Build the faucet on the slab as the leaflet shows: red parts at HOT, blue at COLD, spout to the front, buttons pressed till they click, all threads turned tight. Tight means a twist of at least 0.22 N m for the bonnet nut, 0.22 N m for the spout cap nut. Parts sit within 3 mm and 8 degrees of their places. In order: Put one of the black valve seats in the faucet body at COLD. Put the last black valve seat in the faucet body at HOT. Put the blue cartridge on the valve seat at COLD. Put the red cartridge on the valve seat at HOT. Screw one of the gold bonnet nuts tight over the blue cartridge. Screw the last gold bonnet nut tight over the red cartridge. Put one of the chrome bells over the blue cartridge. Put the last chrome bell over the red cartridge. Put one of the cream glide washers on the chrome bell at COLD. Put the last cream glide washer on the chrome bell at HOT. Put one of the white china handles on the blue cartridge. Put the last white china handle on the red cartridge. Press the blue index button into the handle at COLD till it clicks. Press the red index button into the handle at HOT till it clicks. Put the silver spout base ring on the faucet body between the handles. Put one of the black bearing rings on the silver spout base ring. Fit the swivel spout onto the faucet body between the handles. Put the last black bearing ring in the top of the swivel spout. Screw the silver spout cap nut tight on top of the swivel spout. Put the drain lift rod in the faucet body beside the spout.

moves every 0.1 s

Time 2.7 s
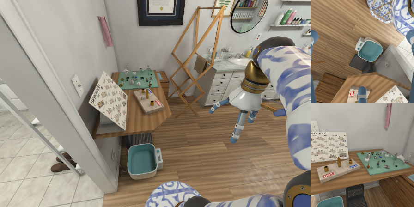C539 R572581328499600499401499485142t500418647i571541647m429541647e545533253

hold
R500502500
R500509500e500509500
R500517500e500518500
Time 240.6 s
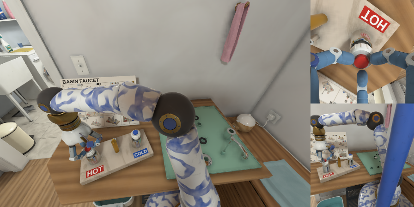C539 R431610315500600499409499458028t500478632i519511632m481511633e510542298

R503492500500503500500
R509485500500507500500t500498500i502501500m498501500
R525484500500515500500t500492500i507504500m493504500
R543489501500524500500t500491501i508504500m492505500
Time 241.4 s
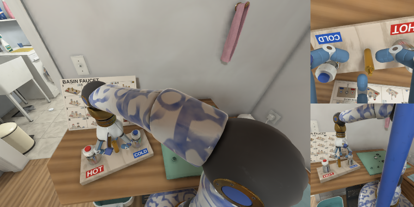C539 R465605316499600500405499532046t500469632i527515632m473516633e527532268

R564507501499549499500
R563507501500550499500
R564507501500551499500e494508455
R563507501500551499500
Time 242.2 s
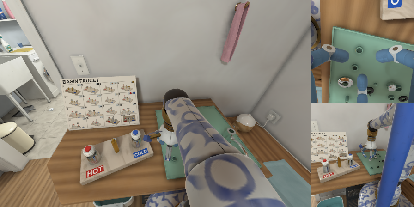C539 R518612318499600501526500596046t500469632i527516632m473516633e524537237

R565508501500550499500e498500502
R564508501500548499500e504497507
R564510501500544499500e504495513
R563513501500541499500
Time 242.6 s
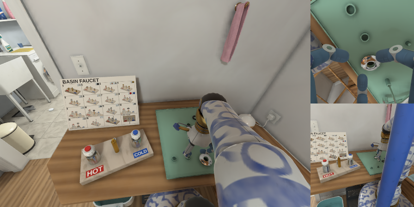C539 R545616319498600501581501558046t500469632i527516632m473516633e524535240

R555516500500534499500
R545518500500526498500
R528518500500516498500
R513516500500509498500
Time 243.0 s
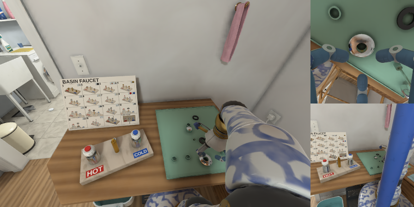C539 R560622319499600501596501529046t500469632i527516632m473516633e526533249

R504510500
hold
hold
hold
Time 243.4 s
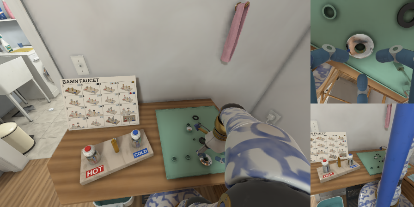C539 R561625319500600501597499526046t500469632i527516632m473516633e526533250

R499505500500500500500
R498510500500500501500
R498513500499500501500
R498514501
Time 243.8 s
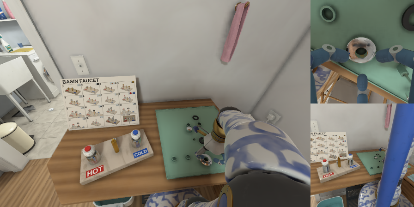C539 R560628319499600501597500526046t500469632i527516632m473516633e527532252

R498514501
R499514500
R500512500
R500509500
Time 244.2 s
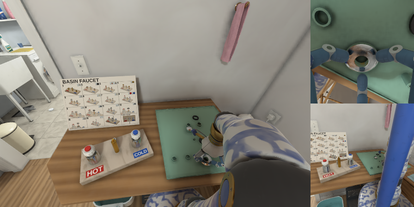C539 R560635319499600500597500526046t500469632i527516632m473516633e529532255

hold
hold
R500500500
R500500500499500500500t500503500i496497500m504497500
hold
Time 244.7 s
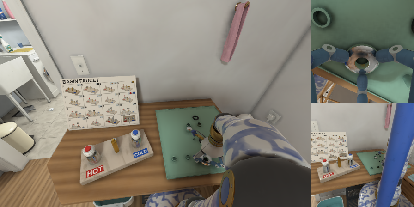C539 R560636319499600500597501526045t500470632i526515632m474515633e529532256

Ri496498500m504497500
Rt500505500i496498500m501500500
Rt500505500i496498500
Ri496498500
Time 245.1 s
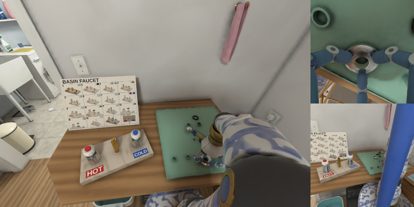C539 R560635319499600499597501526037t500474633i522513633m476514633e529532256

Rt500500499i497498498m503498498
Rt500503497i493496496m508495496
Rt500507496i489493493m512493494
Rt500508496m513493493
Rt500505497i492496495m509495495
Rm509495496
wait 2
R497493500
R492485501
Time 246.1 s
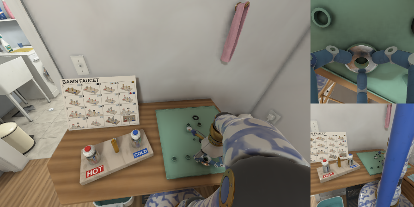C539 R560635319499600499597501526036t500474632i522512633m476513633e529532255

R478480502501501501500
R463478503500503501500
R451477504500503500500t500506497i491495495m511495494
R446478505500503500500t500507496i490494494m512495493
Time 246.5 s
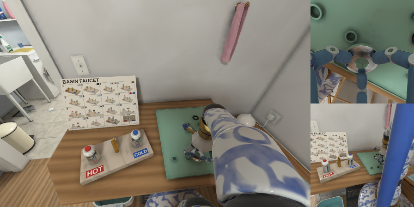C539 R548626320500600500597500523036t500474632i521513632m476513633e524534247

R443480505500504501500t500508496i489493493m513494493
R443481505500505502500
R443481505500505502500
R442481505500505502500
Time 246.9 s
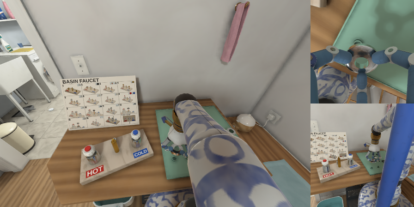C539 R521617322500600500599500517036t500474632i521513632m476513633e522535242

R441481505500504502500
R441481506500504502500
R442481506500505501500
R442481505499505501500
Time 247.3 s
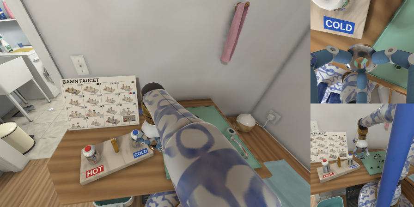C539 R496609323500600500600500510036t500474632i521512632m476513633e523534247

R442482505500504502500
R441483506500504502500
R441484505500504502500
R443487506500504502500
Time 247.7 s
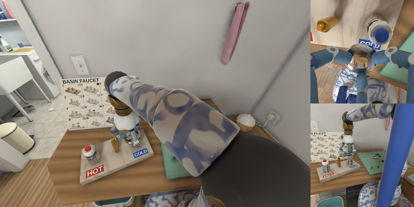C539 R471601325500600499600500504036t500474632i521512632m476513633e527532266

R451492505500503502500
R459499504500502502500
R474507501500501502500
R488511501
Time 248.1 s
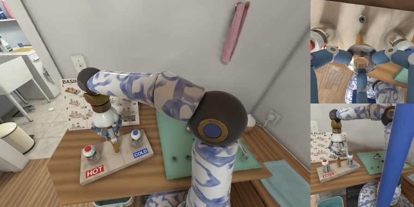C539 R455601326500600499600500501036t500474632i521512632m476513633e528535289

R497508501
hold
hold
hold
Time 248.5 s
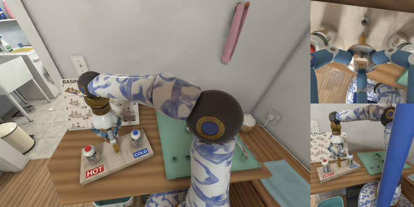C539 R454603326499600499600501500036t500474632i521512632m476513633e527535290

R501505499499500499500
R501511499498500497500
R501515499
R500516500e501503508
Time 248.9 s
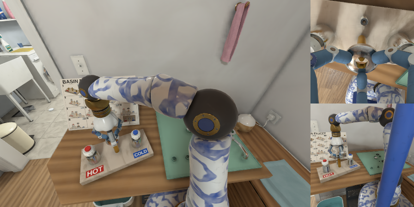C539 R454607326502600497600498500036t500474632i521512632m476513633e527536293

R501518500
R500522500
R500526500
R500529500
